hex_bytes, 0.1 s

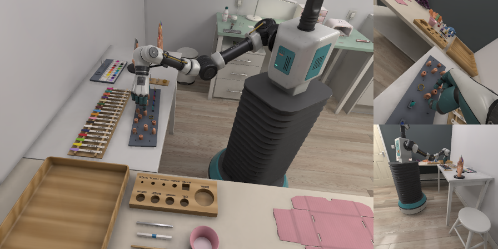R -139 669 867, 0 100 0, 1 0 -100, 16, tips 15 26 125, 15 70 126, 6 43 74, -10 40 67, -22 39 60. Base. Camera 1516, 6 66 75, 100 -8 0

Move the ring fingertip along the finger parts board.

7FA7FE810800800800DCF8017F28068027E2800800800800800800800800800800800800800
